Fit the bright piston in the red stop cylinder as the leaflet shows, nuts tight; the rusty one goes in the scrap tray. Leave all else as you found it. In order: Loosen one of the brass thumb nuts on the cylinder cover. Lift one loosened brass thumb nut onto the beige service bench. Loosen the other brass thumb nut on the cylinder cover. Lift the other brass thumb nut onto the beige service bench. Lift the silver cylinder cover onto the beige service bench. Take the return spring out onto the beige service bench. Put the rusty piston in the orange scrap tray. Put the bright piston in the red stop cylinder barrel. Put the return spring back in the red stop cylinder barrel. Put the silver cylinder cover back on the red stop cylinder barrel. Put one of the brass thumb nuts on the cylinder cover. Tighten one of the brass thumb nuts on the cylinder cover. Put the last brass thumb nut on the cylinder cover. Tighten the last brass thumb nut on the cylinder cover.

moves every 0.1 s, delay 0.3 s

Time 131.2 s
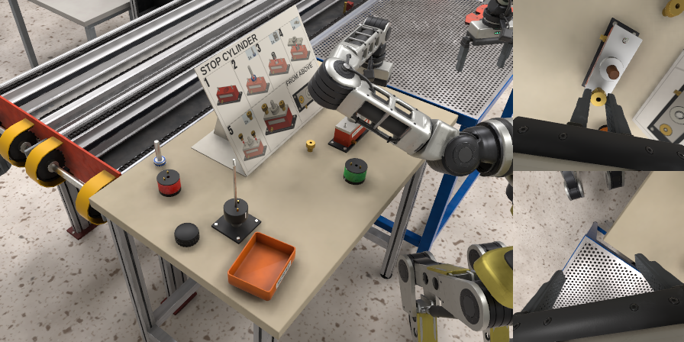C543 R651685549500600500401500484110e721641535 L571704533500600500401500514024e538644470

L500499500500445500500
L500498500500445500500
L500498500500445501500e505491499
L500497500500445501500
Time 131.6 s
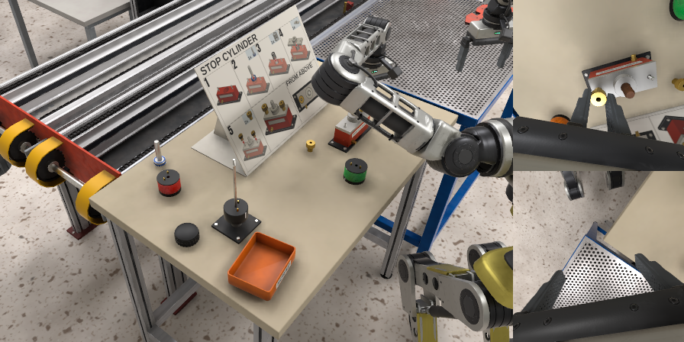C543 R651685549500600500401500484110e721641535 L571704533501600500423500436024e540640469

L500497500500445500500
L500498500500445500500
L500498500500446500500
L500499500500446500500
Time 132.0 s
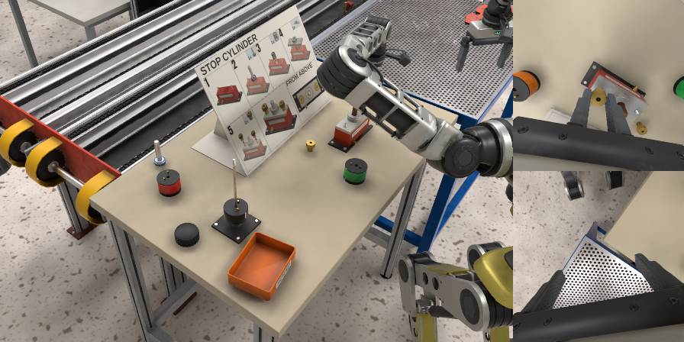C543 R651685549500600500401500484110e721641535 L571703533500600500486500401024e543635469

L500499500500449500500e508489499
L500500500500468500500
L500500500500489500500
hold
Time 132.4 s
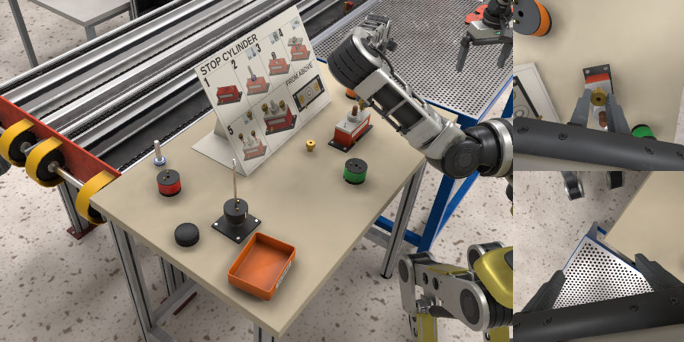C543 R651685549500600500401500484110e721641535 L571702533500600500562500422024e547630468

hold
L501487501500502501500
L503475503500508501500
L510473511500526500500
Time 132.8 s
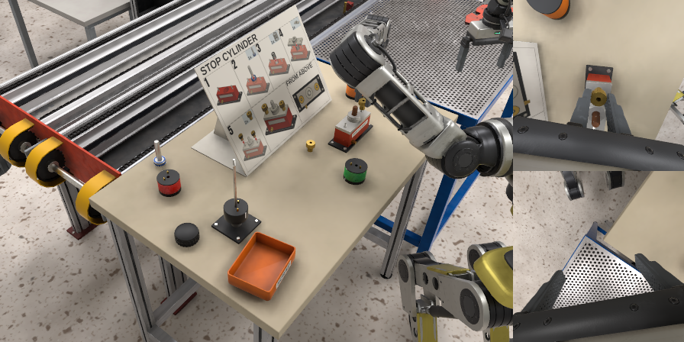C543 R651685549500600500401500484110e721641535 L571702533501600500570499428024e547629468

L516479519500544500500e500507520
L519489522500552500500e499512527
L519498523500554499500
L520505524500555499500e505512530
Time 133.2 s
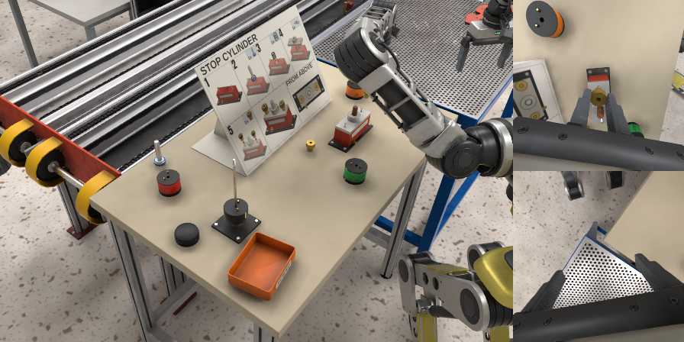C543 R651685549500600500401500484110e721641535 L576691539499600500529500404024e549629472

L519511523500554500500e503517530
L515519518500544500500e502517525
L510526513500531500500
L506528507500517500500
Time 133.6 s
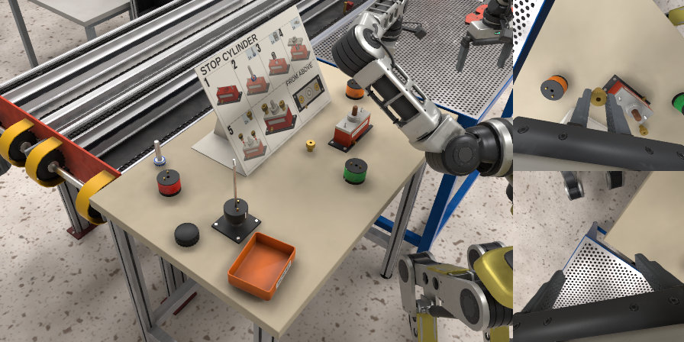C543 R651685549500600500401500484110e721641535 L584694548500600500458500409024e550635485

L502527502
L500526500501501499500
L500526500
L500525499
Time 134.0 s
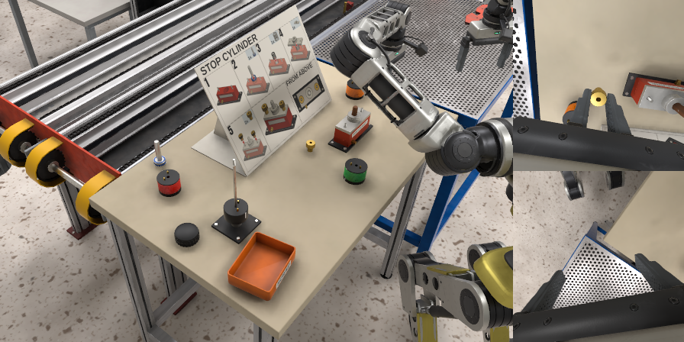C543 R651685549500600500401500484110e721641535 L587705552499600499433499426024e551640491

L500521500
L500512500
L500504500
hold
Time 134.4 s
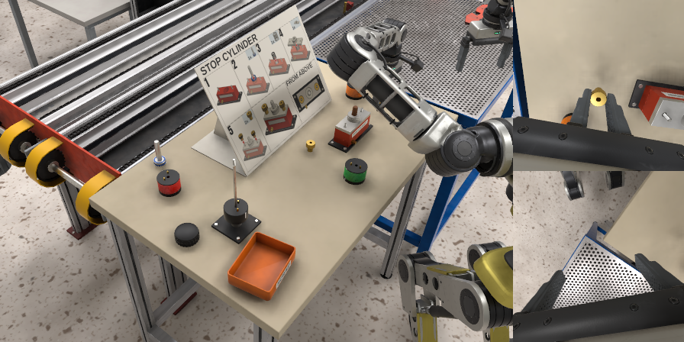C543 R651685549500600500401500484110e721641535 L587716552500600500433500426024e550643493

hold
L500501500
L500503500
L500505500
L500505500499500501514
hold
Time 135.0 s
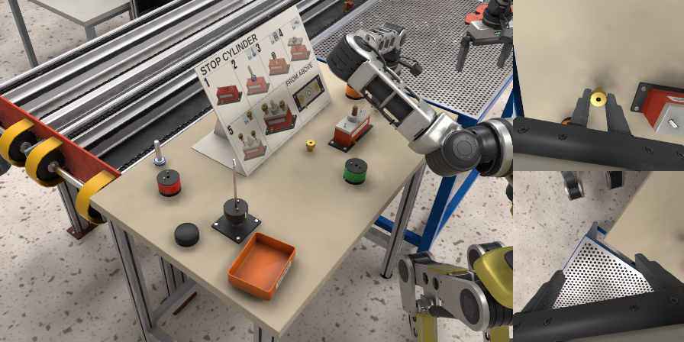C543 R651685549500600500401500484110e721641535 L587718552500600500433500426024e550644493

L500501500500500500500
hold
hold
hold
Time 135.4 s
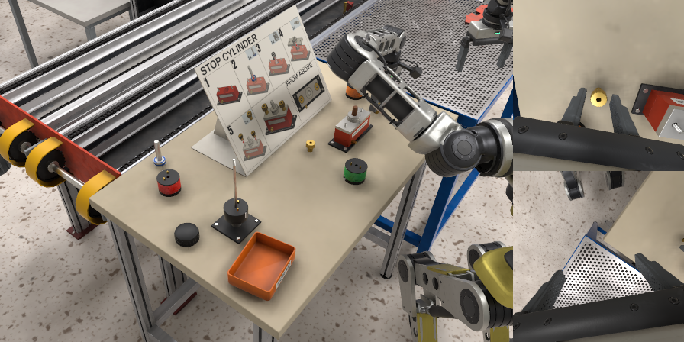C543 R651685549500600500401500484110e721641535 L587719552500600500433499426038e550644494

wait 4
L500487500
L500473500
L498459497500504500500e498490489
L494453493500511500508
